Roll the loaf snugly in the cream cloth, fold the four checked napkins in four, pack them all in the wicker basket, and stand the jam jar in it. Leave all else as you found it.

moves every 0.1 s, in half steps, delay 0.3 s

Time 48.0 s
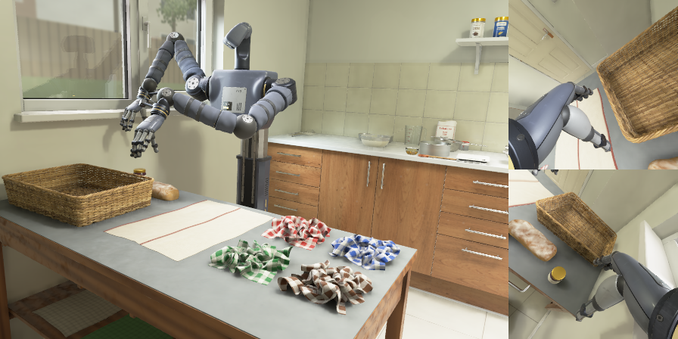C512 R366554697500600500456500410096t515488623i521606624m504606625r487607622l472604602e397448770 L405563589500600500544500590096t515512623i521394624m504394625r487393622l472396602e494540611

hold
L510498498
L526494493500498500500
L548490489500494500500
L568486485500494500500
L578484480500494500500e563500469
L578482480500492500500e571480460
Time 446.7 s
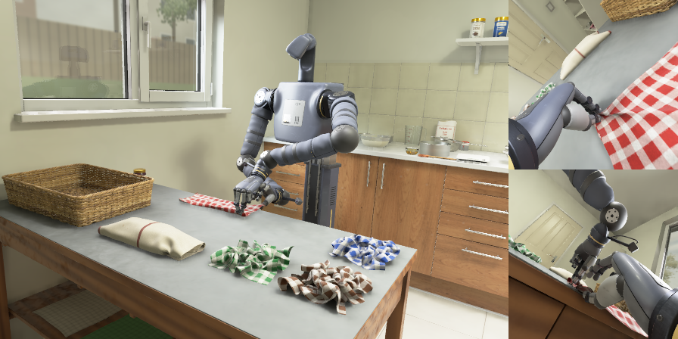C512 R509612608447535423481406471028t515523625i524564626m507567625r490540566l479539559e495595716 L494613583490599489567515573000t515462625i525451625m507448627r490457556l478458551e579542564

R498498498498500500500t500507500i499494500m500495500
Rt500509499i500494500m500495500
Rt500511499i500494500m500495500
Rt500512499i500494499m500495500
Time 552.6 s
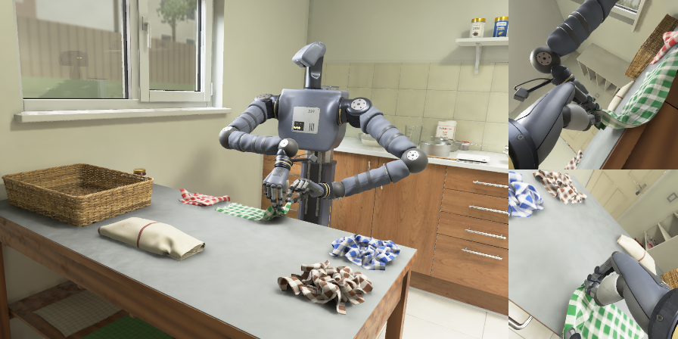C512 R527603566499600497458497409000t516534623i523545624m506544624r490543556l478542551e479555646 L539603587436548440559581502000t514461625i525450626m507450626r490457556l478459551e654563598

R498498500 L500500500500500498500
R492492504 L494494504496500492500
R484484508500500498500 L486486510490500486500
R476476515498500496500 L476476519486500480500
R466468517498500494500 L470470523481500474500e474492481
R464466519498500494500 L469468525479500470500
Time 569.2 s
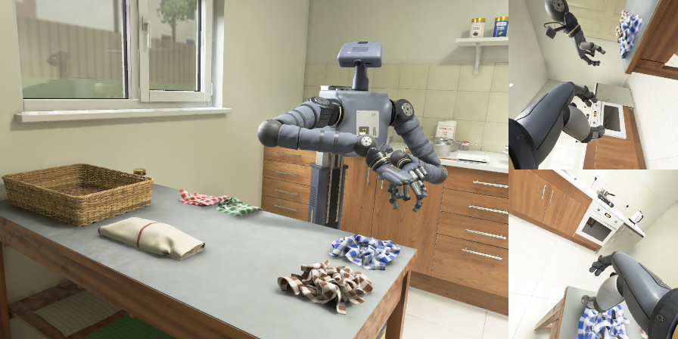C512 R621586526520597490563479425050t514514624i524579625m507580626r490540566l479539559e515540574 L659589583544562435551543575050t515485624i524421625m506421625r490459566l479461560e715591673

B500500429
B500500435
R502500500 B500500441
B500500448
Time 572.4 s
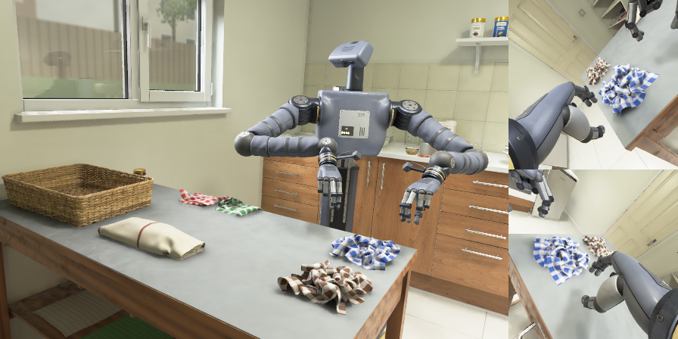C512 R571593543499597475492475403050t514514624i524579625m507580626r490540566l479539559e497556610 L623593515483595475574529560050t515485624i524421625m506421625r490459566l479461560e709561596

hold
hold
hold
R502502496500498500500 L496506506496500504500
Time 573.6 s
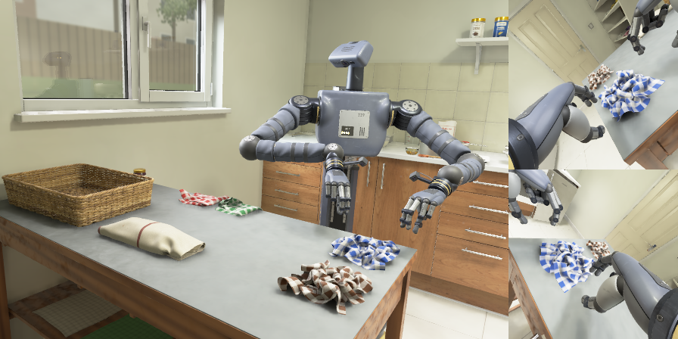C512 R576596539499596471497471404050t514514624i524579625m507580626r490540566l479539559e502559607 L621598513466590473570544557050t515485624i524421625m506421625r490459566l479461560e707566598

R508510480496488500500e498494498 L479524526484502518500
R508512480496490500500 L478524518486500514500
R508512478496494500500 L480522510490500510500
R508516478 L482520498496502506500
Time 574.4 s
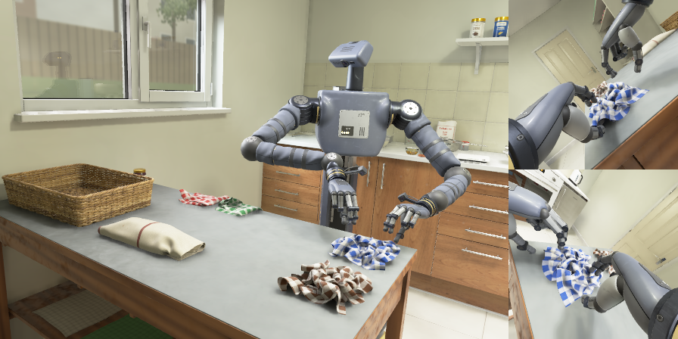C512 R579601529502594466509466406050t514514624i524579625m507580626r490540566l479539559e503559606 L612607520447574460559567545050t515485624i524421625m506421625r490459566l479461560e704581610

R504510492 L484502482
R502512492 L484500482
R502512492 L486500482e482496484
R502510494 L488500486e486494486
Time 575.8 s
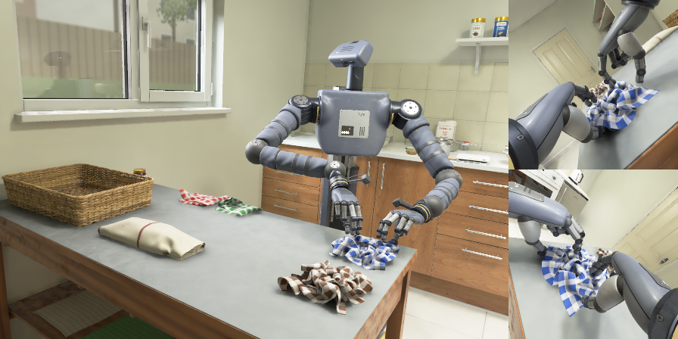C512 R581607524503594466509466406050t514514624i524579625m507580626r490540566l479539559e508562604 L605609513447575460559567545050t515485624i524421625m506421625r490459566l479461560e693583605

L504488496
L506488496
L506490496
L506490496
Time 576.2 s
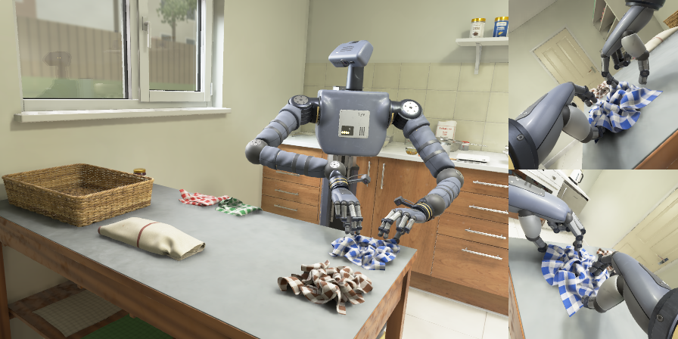C512 R581607524503594466509466406050t514514624i524579625m507580626r490540566l479539559e507562604 L606608512447575460559567545050t515485624i524421625m506421625r490459566l479461560e694582604

L504488496
L504490498
L502494498
hold
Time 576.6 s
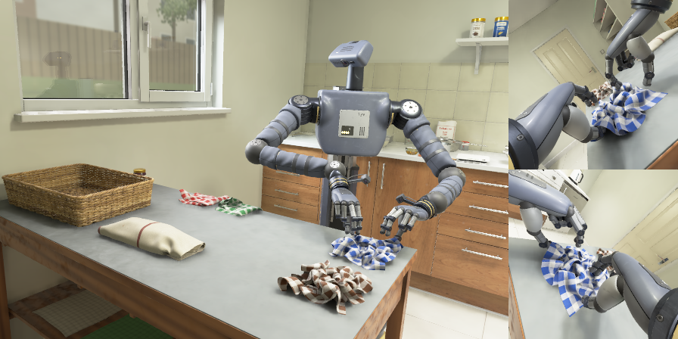C512 R581607524503594466509466406050t514514624i524579625m507580626r490540566l479539559e507562604 L607606512447575460559567545050t515485624i524421625m506421625r490459566l479461560e695581603

L500498500
hold
hold
L502500498
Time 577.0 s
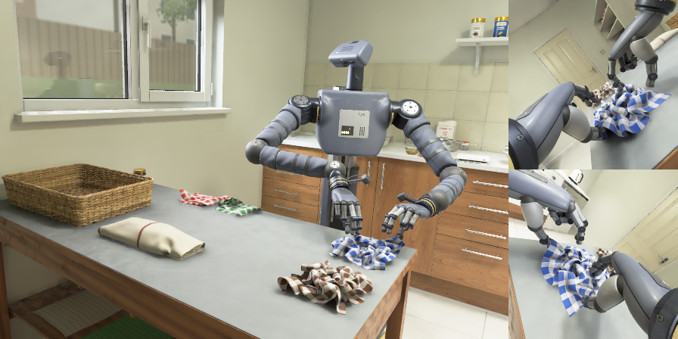C512 R581607524503594466509466406050t514514624i524579625m507580626r490540566l479539559e507562604 L607604511447575460559567545050t515485624i524421625m506421625r490459566l479461560e695580603

L504498496498498500500
L504498494
L506498492
L506498492
L506498492
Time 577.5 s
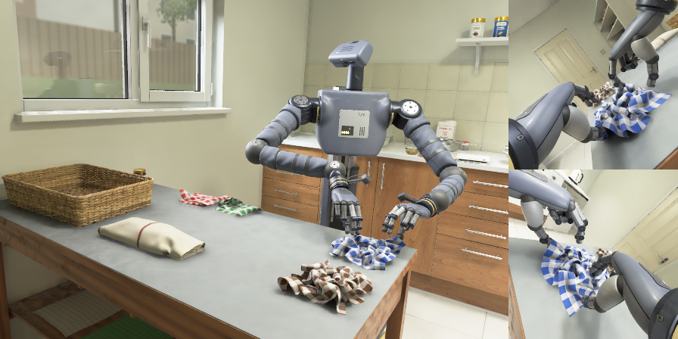C512 R581607524503594466509466406050t514514624i524579625m507580626r490540566l479539559e507562604 L608604511447574459559567545050t515485624i524421625m506421625r490459566l479461560e695580603

L504498494
L502498496
L502498498
hold
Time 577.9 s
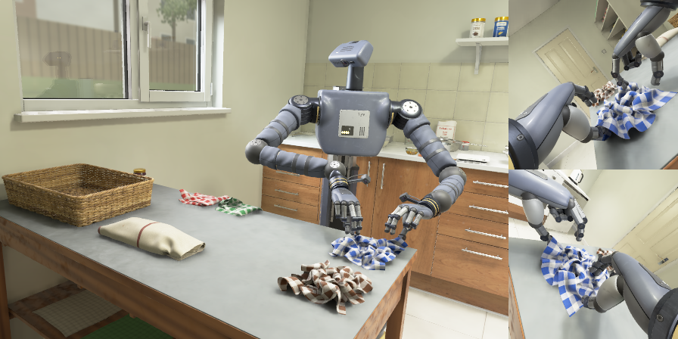C512 R581607524503594466509466406050t514514624i524579625m507580626r490540566l479539559e507562604 L609603509447574459559567545050t515485624i524421625m506421625r490459566l479461560e695580603

hold
hold
Lt500494500i500505500m500505500
hold
Li500505500m500505500
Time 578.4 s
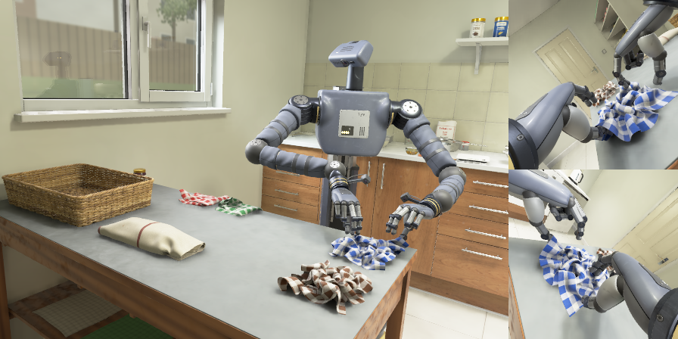C512 R581607524503594466509466406050t514514624i524579625m507580626r490540566l479539559e507562604 L609603508447574459559567545050t515485624i524421625m506421625r490459566l479461560e695580603

Lt500496500i500505500m500504500
Lt500497500i500505500m500504500
Lt500497500i500505500m500504500
L500500500t500496500i500505500m500504500
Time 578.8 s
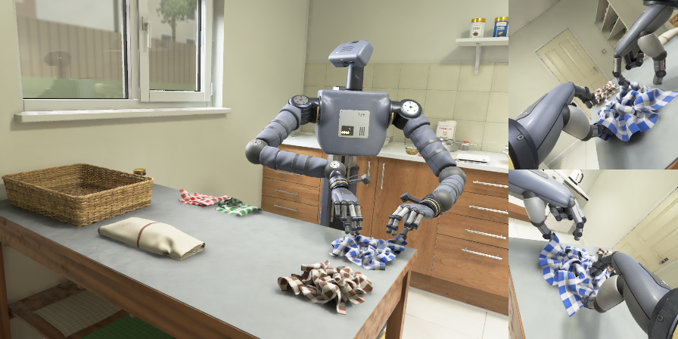C512 R581607524503594466509466406050t514514624i524579625m507580626r490540566l479539559e507562604 L609603508447574459559567545039t515480624i524426625m506426625r490459566l479461560e695580603

Lt500496500i500505500m500504500
Lt500496500i500505500m500504500
Lt500496500i500506500m500504500
Lt500496500i500506500m500504500
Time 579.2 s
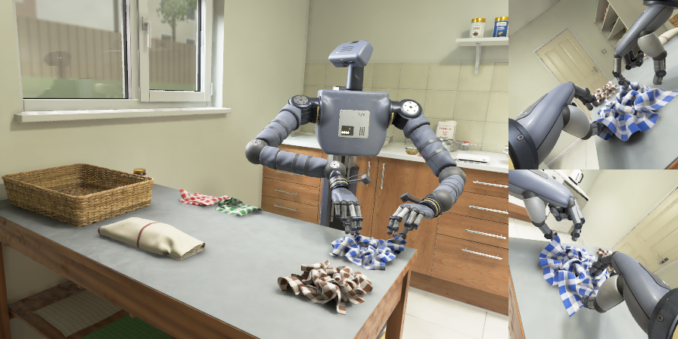C512 R581607524503594466509466406050t514514624i524579625m507580626r490540566l479539559e507562604 L609603508447574459559567545029t515475624i524433626m506431625r490459566l479461560e695580603

Lt500496500i500506500m500504500
L500500500t500496500i500506500m500504500
Lt500496500i500506500m500504500
Lt500496500i500506500m500504500
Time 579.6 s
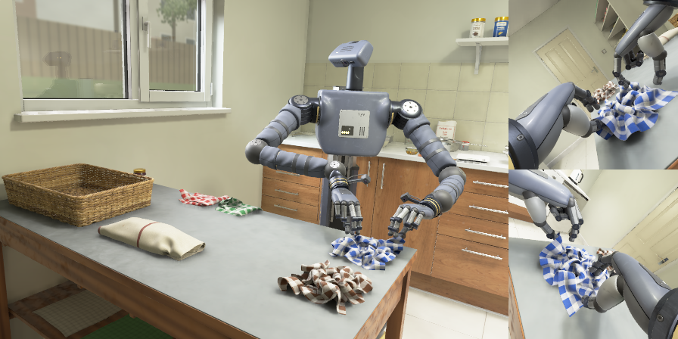C512 R581607524503594466509466406050t514514624i524579625m507580626r490540566l479539559e507562604 L609603508447574459559567545018t515471624i524440626m506436625r490459566l479461560e695580603

Lt500496500i500506499m500505500
Lt500495500i500507499m500505500
Lt500495500m500505500
Lt500495500m500505500
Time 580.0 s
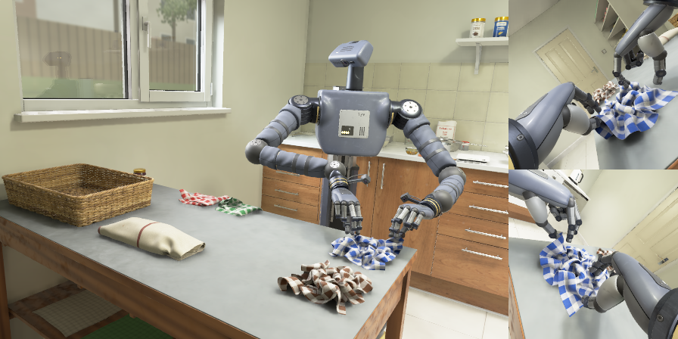C512 R581607524503594466509466406050t514514624i524579625m507580626r490540566l479539559e507562604 L609603508447574459559567545007t515466624i524447626m506441625r490459566l479461560e694580603

Lt500494500i499503499m500505500
Lt500493500m500505500
Lt500494499m500506499
Lt501487496i498506498m499505497
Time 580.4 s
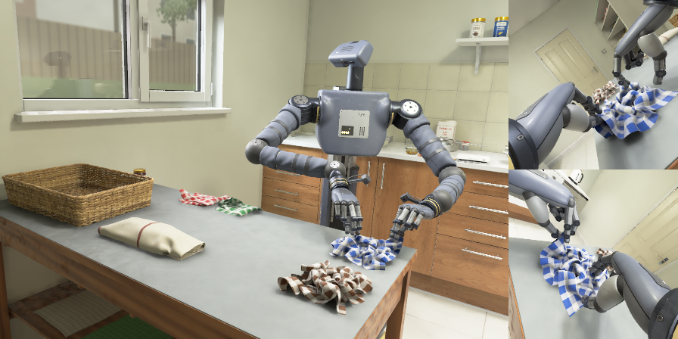C512 R581607524503594466509466406050t514514624i524579625m507580626r490540566l479539559e507562604 L609603508447574459559567545000t515463625i525451625m506447626r490459566l479461560e694580603

Lt503472489i495512495m498512493r500500498l500500498
Lt506460479i493518491m498518489r500500497l501500497
Lt508458477i493519490m500519488
Li494519490r500500497l501499497
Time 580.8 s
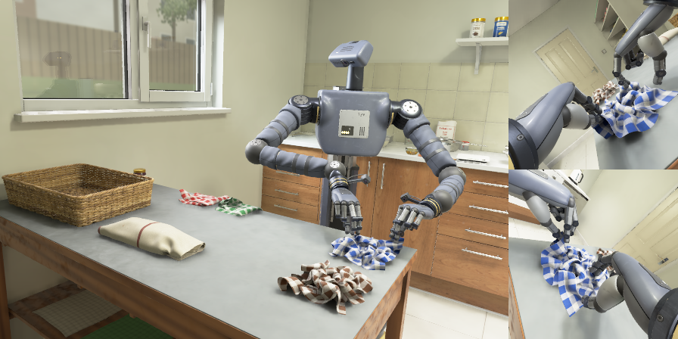C512 R581607524503594466509466406050t514514624i524579625m507580626r490540566l479539559e507562604 L609603508447574459559567545000t514462626i525452625m506449626r490459565l479461560e694580603

Lt508462478r500500497
Ll500500498
Lr500500497l500500498
Ll500500498
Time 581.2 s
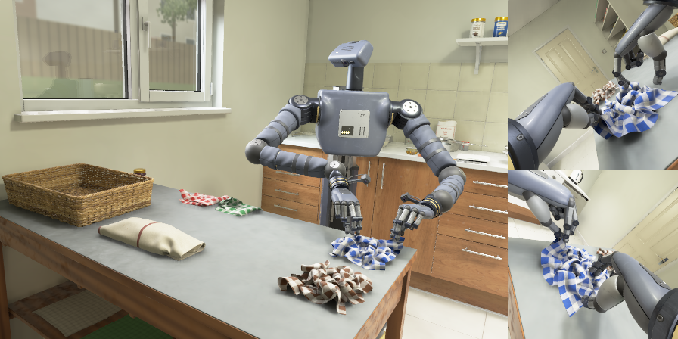C512 R581607524503594466509466406050t514514624i524579625m507580626r490540566l479539559e507562604 L609603508447574459559567545000t513458625i524453625m506449626r490459562l479460556e694580603

R500502500 Lt507462478r500499497l500499498
R502506498 Ll500499498
R502512498500500498500
R504518496 Lr499499499l500499499
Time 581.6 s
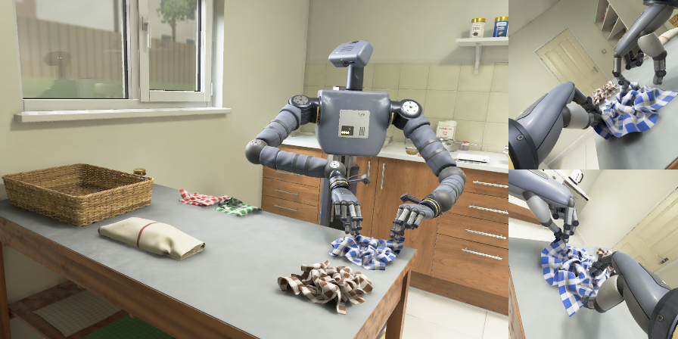C512 R581607524503594466509466406050t514514624i524579625m507580626r490540566l479539559e507562604 L609603508447574459559567545000t513457624i524453625m506449626r490459559l479460553e694580603

R504520496
R502518496 Lr500499499
R500514498 Lr500499499
R500510498
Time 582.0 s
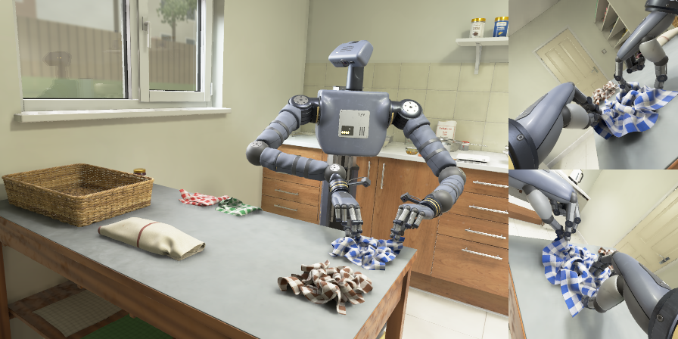C512 R582610523503594466508466406050t514514624i524579625m507580626r490540566l479539559e508563605 L609603508447574459559567545000t513457624i524453625m506449626r490458557l478459551e694580603

R500508498
R500506498
hold
hold
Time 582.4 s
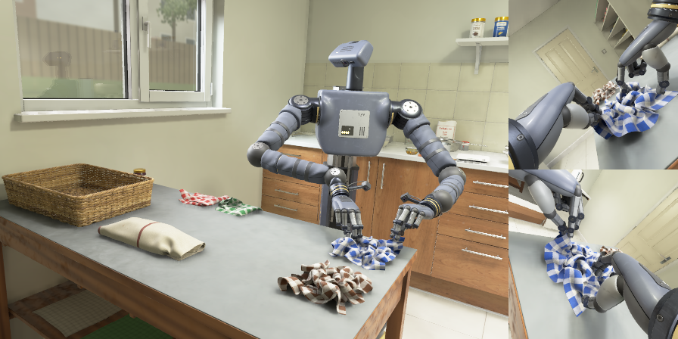C512 R582612523503594466508466406050t514514624i524579625m507580626r490540566l479539559e509565605 L609603508447574459559567545000t513457624i524453625m506449626r490457556l478458551e694580603

R500504504t501500501 L504500502
R502504510e496498500 L508498506502502500500
R506504516 L514496510502502498500
R508502522500498500500t502497500 L518494512504502496500
R509502526t502496500 L520492512
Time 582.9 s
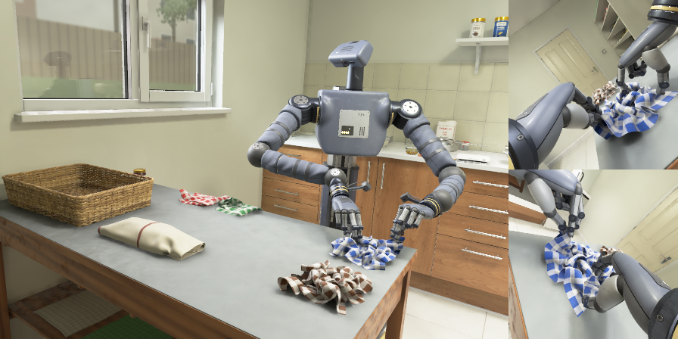C512 R582613523503594466508466406050t514514624i524579625m507580626r490540566l479539559e510565605 L609603508447574459559567545000t513457624i524453625m506449626r490457556l478458551e695580603

R507504524t502495500 L518492514504502496500
R509502524t501494500 L518494514504502496500
R509502524 L520494512502502496500
R509504524t501493501 L518494514502502496500e526482503
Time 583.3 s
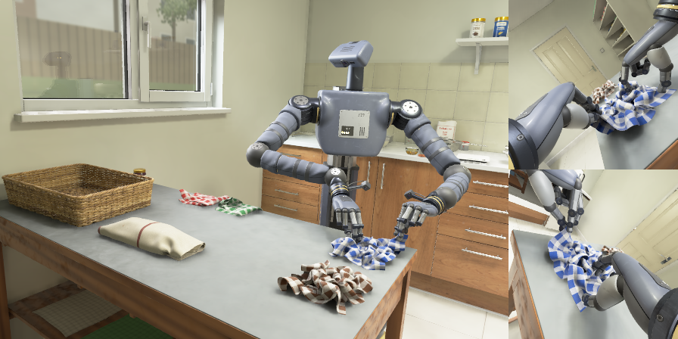C512 R583613527504594466509466406047t515518624i524579625m507580626r490540566l479539559e509565606 L613602511448576461561565546000t513457624i524453625m506449626r490457556l478458551e700578603

R509504524 L518494514504502496500e526478501
R509504526500500500500t501493501 L518492512504502496500
R509506526t501492500 L518494514
R509506526 L520494514504502496500
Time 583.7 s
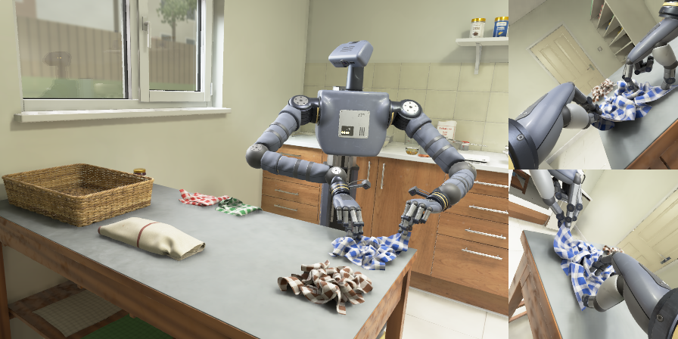C512 R584613531504594466509466406048t515517624i524579625m507580626r490540566l479539559e508567607 L617601513450578463563562546000t513457624i524453625m506449626r490457556l478458551e705575604

R509506526t502491500 L518494512
R506506522t502490500 L516494508502502498500
R504506516 L510496508502502498500
R504506510t501489500 L506498504
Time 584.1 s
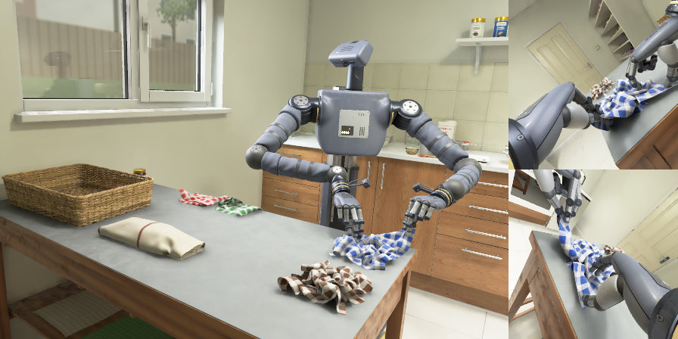C512 R586613536504594466509466407047t515517624i524579625m507580626r490540566l479539559e508568608 L622600517452581466566559547000t513457624i524453625m506449626r490457556l478458551e710571605

hold
L500500500
Rt501489500
hold
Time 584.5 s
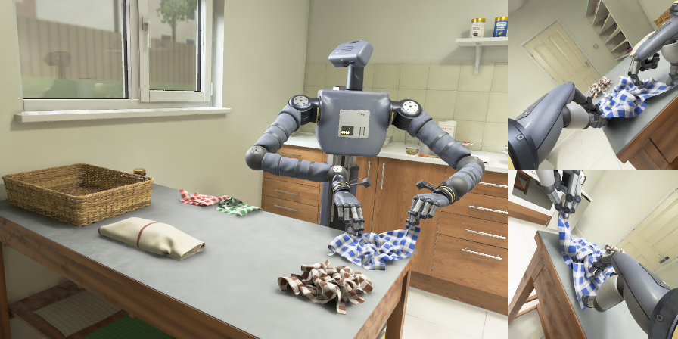C512 R587613539504594466509466407048t515516624i524579625m507580626r490540566l479539559e508569609 L624599518453582467567557547000t513457624i524453625m506449626r490457556l478458551e712570606

hold
Rt502489501
Rt502489501
R500504504t502488501
R500502504
R500500502e500494494 L500500500500498500500
R500494502
R500490498t500498500i500499500m500499500 L500498500
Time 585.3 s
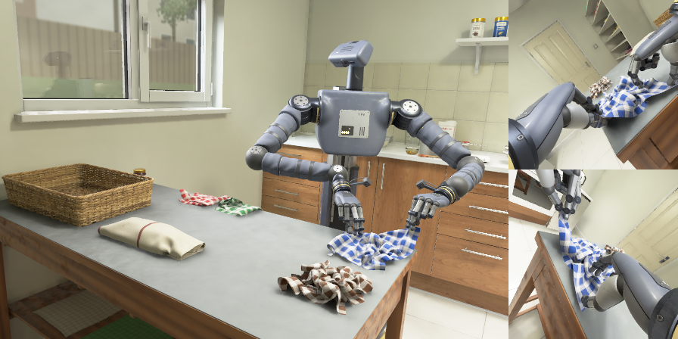C512 R587612539504594466509466407050t515514625i524579625m507580626r490540566l479539559e508569609 L624599518453582467567557547000t513457624i524453625m506449626r490457556l478458551e712570606

R498490492t499514499i500495500m500494499r500500499l500500499
R496492482t500531495i499488498m499488497r500500497l501500497
R491496474t502539490i499483497m499483495
R491500472t499493500i500506500m500506501r500500502l500500501 L500500502
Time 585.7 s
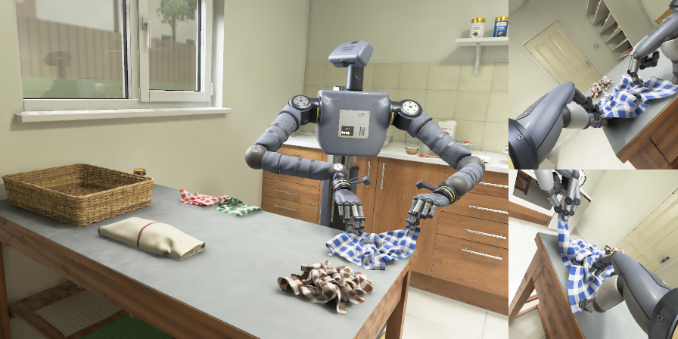C512 R587611539504594466509466406056t516508625i524579625m507579625r490540566l479539559e508568608 L624599518453582467566557548000t513457624i524453625m506449626r490457556l478458551e713569606

R491504476r500500502l500500502
R494508484 L500500504
R498512492r500500501l500500501 L502500504
R500514498 L504500504500500498500
